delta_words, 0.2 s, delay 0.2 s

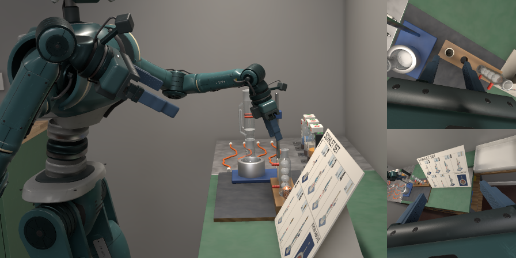R -63 133 941, 76 53 37, 26 27 -93, 110. L 243 383 1682, 32 95 6, 20 0 -98, 48. Base. Camera 580, -1 20 98, 100 6 0

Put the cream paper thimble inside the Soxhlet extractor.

R right 0 L left 1 down 42 tipaway 0 B500500500
